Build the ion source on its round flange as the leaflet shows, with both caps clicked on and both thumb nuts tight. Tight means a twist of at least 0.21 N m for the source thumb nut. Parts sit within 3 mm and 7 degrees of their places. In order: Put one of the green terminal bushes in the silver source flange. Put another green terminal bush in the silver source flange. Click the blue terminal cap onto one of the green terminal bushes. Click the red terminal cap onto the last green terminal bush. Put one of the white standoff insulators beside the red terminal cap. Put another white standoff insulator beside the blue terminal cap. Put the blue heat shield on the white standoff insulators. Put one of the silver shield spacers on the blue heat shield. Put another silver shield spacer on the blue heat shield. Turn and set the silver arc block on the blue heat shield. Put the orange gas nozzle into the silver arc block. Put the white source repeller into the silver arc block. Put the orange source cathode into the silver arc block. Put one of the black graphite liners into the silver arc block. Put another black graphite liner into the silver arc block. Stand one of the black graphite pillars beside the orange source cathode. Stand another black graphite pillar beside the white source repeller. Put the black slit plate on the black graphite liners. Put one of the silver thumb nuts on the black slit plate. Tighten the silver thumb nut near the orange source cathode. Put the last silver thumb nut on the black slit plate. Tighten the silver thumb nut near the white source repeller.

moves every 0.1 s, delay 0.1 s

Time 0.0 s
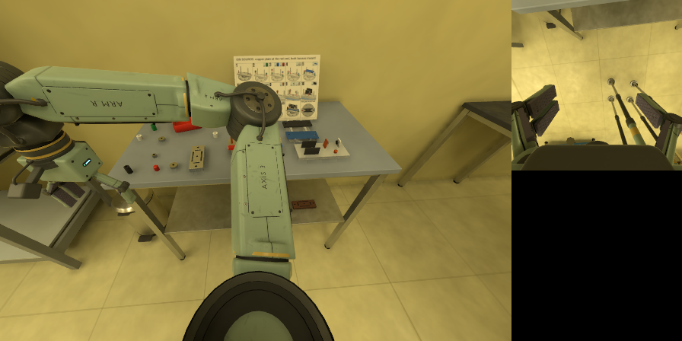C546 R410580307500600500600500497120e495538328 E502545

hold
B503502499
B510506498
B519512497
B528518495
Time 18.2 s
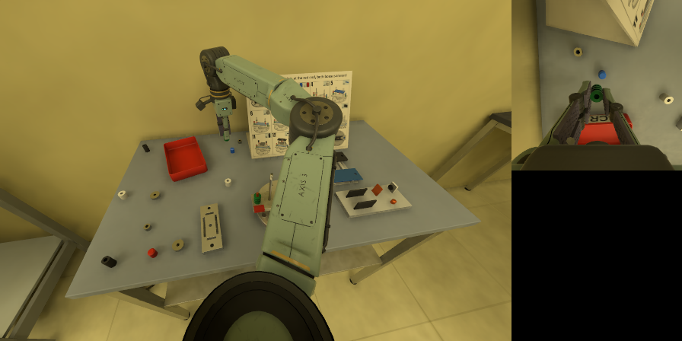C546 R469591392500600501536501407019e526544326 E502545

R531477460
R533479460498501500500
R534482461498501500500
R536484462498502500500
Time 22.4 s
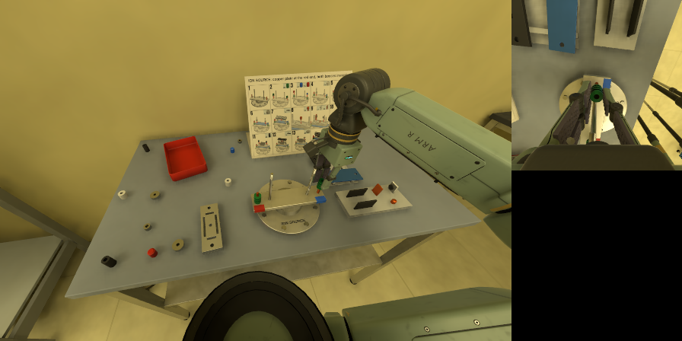C546 R545590330500600500527500404018e584546250 E502545

R500511500
R500508500
R500505500
hold
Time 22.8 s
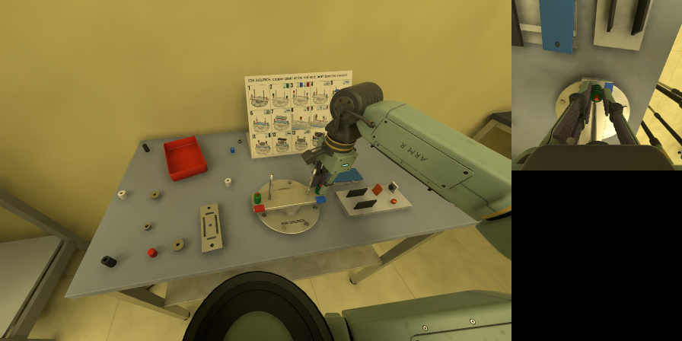C546 R545595330500600500527500404018e585549250 E502545

hold
hold
R500500500500500500513
hold
hold
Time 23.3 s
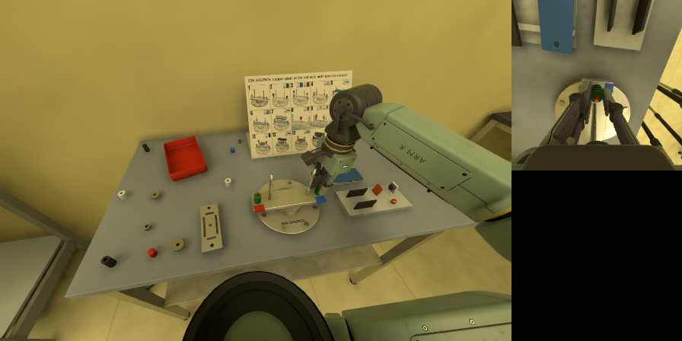C546 R545595330500600500527500404019e585549250 E502545

hold
hold
hold
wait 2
R500491500
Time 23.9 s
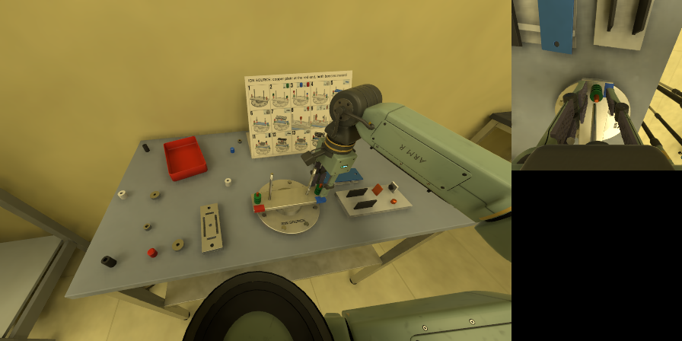C546 R545595330500600500527500404032e585549250 E502545

R500479500500500500503
R498465500
R495456501
R491450503
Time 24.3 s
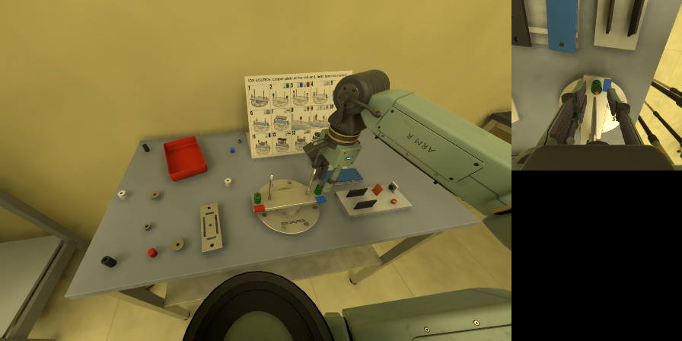C546 R545587330500600500527500404035e583545250 E502545

R486450505
R478457508499501500500e488480524
R469466512e488486532
R460483517500502500500e487488535
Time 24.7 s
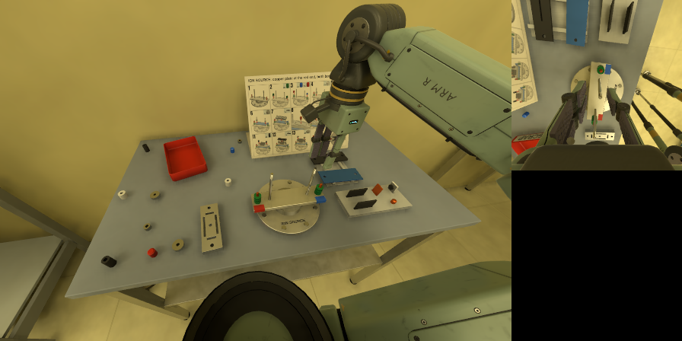C546 R538566332500600500527500404035e579535257 E502545

R455499520e484487535
R454509523500502500500
R455512525
R457513527500501500500e482502543
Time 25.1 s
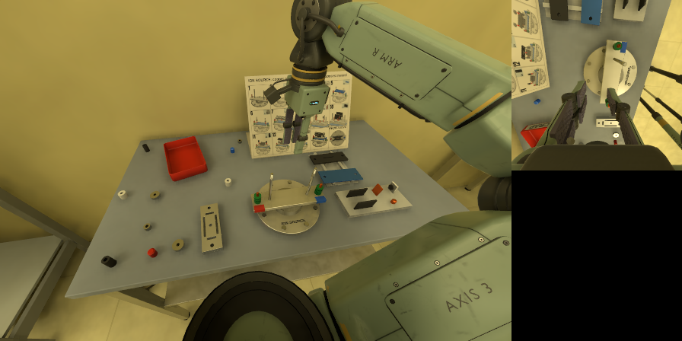C546 R520563340500600500524500403035e572530272 E502545

R459514529500502500500e481510547
R460515533e478508544
R461515535501502501500
R464514535
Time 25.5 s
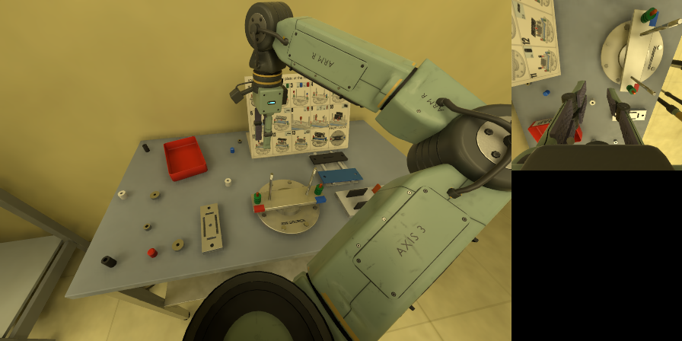C546 R501569353500600499522499402035e562531292 E502545

R466514538501501500500
R469515539501502500500
R470517541
R473521540501501500500
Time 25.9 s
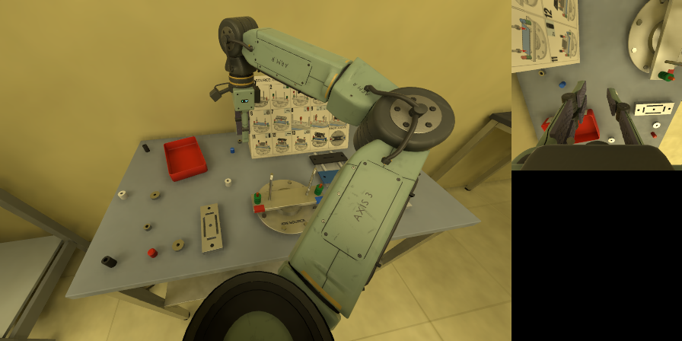C546 R486575369500600499519499402035e549533308 E502545

R477526539501501500500
R480532538502502500500
R484536533
R490536523
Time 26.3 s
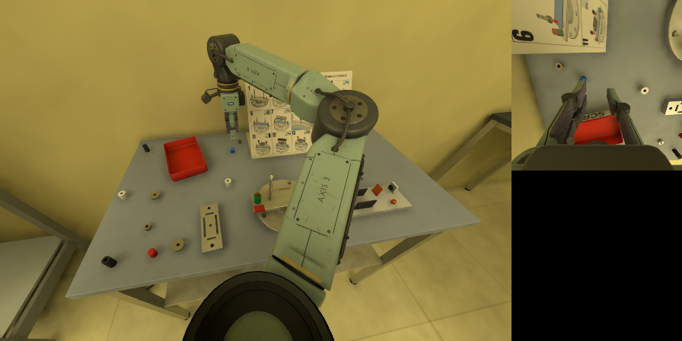C546 R476586386500600499517499401035e535540320 E502545

R495533514
R498522506
R500511501
R501504500
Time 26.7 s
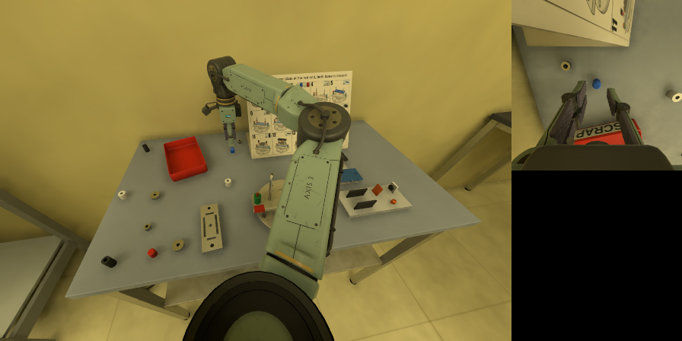C546 R472599393500600500517500401035e530547325 E502545

hold
hold
hold
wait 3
R500506500
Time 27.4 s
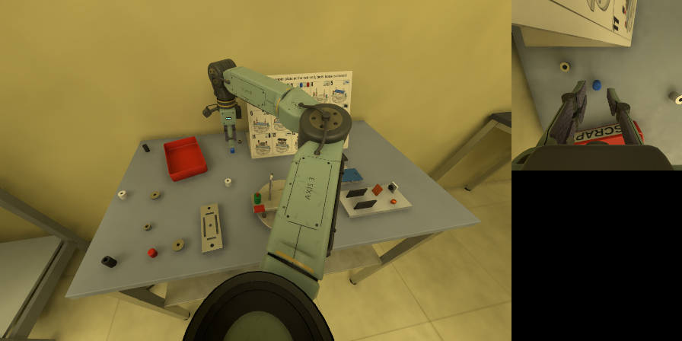C546 R472600393500600500517500401035e531547325 E502545

R500512500
R500517500
R500518499
R500515499
